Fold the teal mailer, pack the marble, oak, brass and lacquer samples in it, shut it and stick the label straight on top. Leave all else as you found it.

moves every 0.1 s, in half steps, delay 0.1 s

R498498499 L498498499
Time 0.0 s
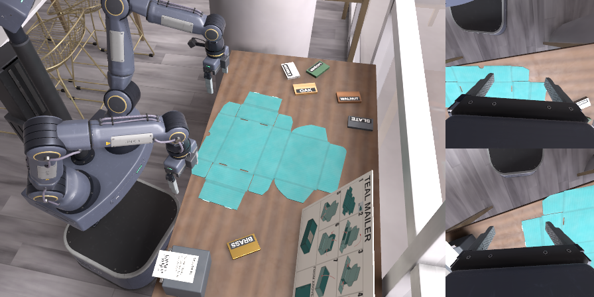C552 R461749419500600500545500589110e388672398 L486744521500600500545500589110e411667534

R498494499 L498494499
R498486499e500486500 L498484499e500486500
R498472499e500472500 L498472499e500472500
R496460499e500460500 L498460499e500460500
R496450499e498456499 L496450499e500456500
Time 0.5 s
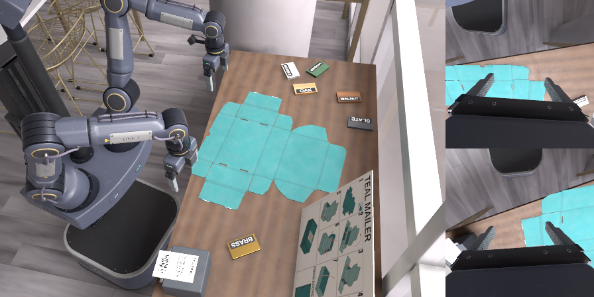C552 R461745419500600500545500589110e388669398 L486740521500600500545500589110e411664534

R497442501e498454499 L496442499e497454501
R497448501e500456500 L498446499e500456500
R498454499e500458500 L498454499e502458501
R498458499e500458500 L498458499e502458501
R498456499e500458500 L496456499e500458500
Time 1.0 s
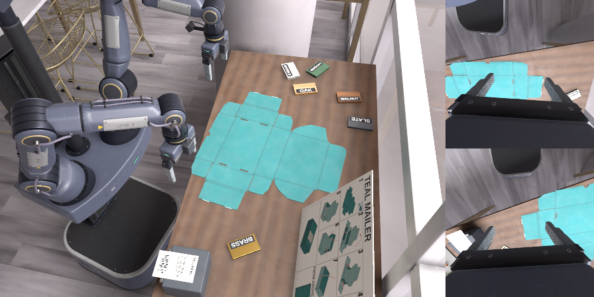C552 R461733420500600500545500589110e387658398 L486728521500600500545500589110e411653534

R498458499e500458500 L498456499e500458500
R498458499e500458500 L498456499e500458500
R498458499e500458500 L498458499e502458501
R496458499e500458500 L496458499e500458500
R496460499e501458498 L496460499e500458500
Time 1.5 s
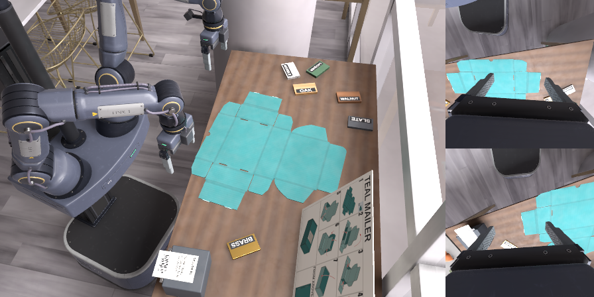C552 R461722420500600500545500589110e387647399 L486717521500600500545500589110e411642534

R498458499e501458498 L498458499e500458500
R498460499e502460501 L498460499e502458501
R498468499e502460501 L498468499e503458499
R496480499e503470499 L496478501e503470499
hold
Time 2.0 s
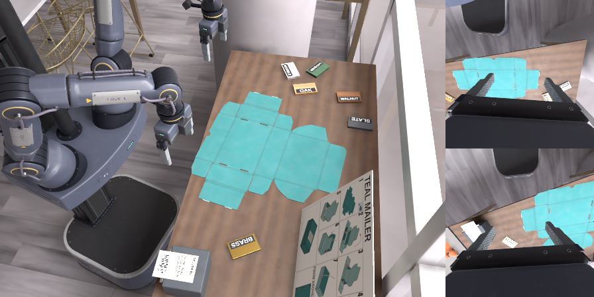C552 R461711420500600500545500589110e387636398 L486707521500600500545500589110e411631534

R498498499
hold
hold
L498498499
B500503501
B501512503
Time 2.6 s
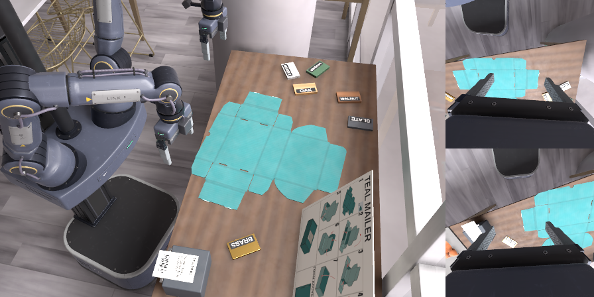C552 R461711420500600500545500589110e388634398 L486706521500600500545500589110e411629534

B502525506
L501500504 B502539510
B503550513
B503558515
R499498504 B504561516
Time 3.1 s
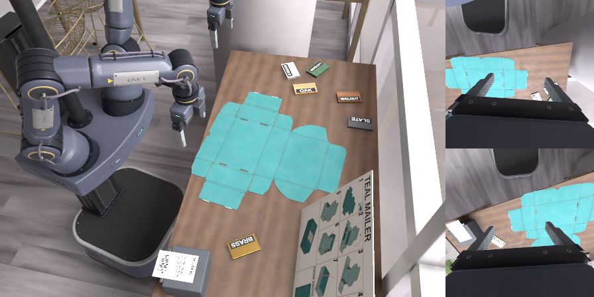C552 R472711438500600500542500591110e397634412 L493706540500600500542500591110e417629548

B503562517
B503560516
B503553514
B503545512
B502533509
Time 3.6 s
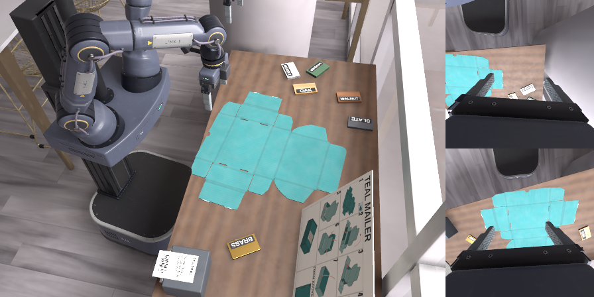C552 R488711472500600500537500593110e415634441 L504706575500600500537500593110e427629578

B501518505
hold
hold
hold
hold
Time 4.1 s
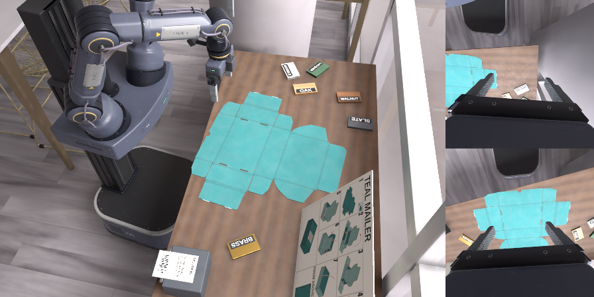C552 R491711478500600500536500593110e420634450 L506706581500600500536500593110e430629587

hold
hold
hold
R507518473500500500478 L514518469500500500478
R516538449500500500460 L534540440500500500460
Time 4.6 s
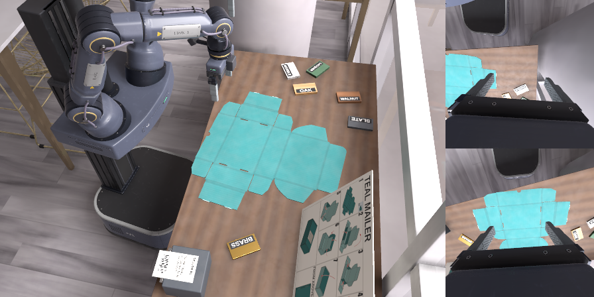C552 R492711478500600500536500593110e421634450 L506707581500600500536500593110e430629587

R524550432500500500460 L545554420500500500460
R522550431500500500460 L545554418500500500460
R519548433500500500460 L545552420501500498460
R522550431501500498460 L545554418501500498460
R523550430501500498460 L545556418499500497460
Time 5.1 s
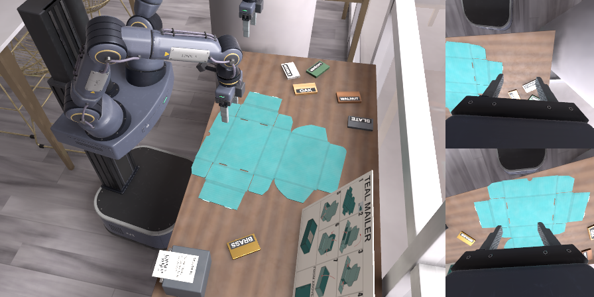C552 R498724461500600500536500593069e426638445 L519721561500600500536500593062e447632583

R523550430500502500460 L545556418498500499460
R523550430500502500460 L547556419500500500460
R522550431500500500467 L547554420
R522550431 L546554422
R521548435 L543552424
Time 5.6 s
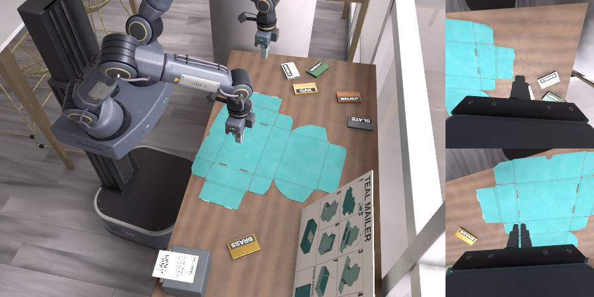C552 R505738443499600501536500593000e433646438 L531736540499600501536500593000e467640572

R521546435 L543552424
R519544441 L540548429
R518542443 L538546433
R520540445 L538544434
R518536449 L533540441
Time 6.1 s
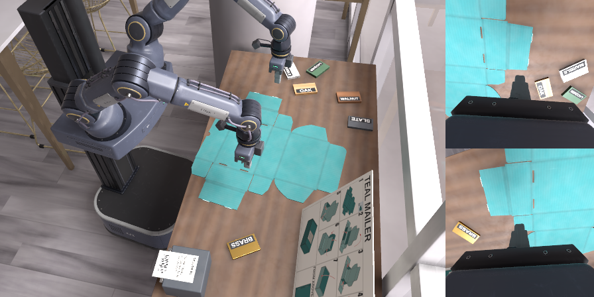C552 R511750427499600501536500593000e440655432 L543749521499600501536500593000e483652558

R514534456 L530536447
R510528461 L525530455
R510522470 L520524462
R506512481 L512514476
R502506492 L506506489
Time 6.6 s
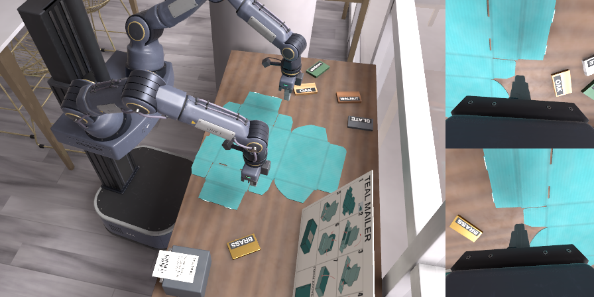C552 R514758417500600501536500593000e444664427 L550757509499600501536500593000e490664548

R499500497
hold
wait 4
R497496503 L497498503
L495496503
hold
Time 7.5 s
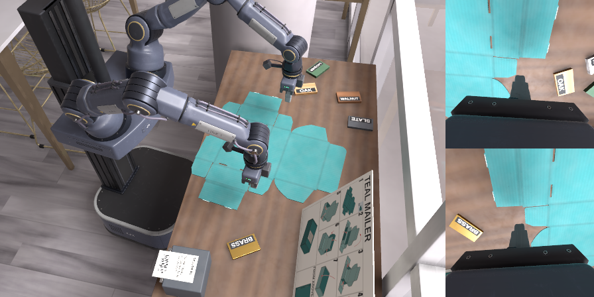C552 R515759416500600500536500593000e445665427 L551758508500600500536500593000e491665547

hold
hold
R499532502498502499500 L502534501499502497500
R501564503 L503568503
R501576503 L501578503
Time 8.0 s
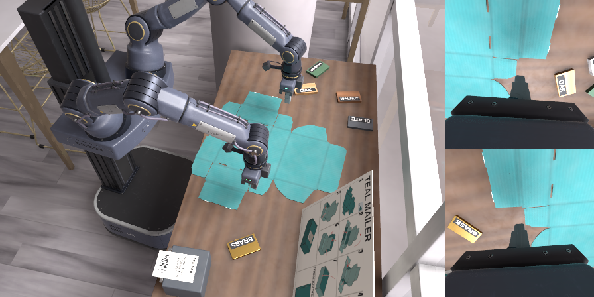C552 R515763416500600500537500593000e445666427 L550763508501600500537500593000e491666547

R500560500501500498500 L500560500
R496544501 L497544501
R496532501 L497532501
R497524501 L497524501
R500518500 L498518499
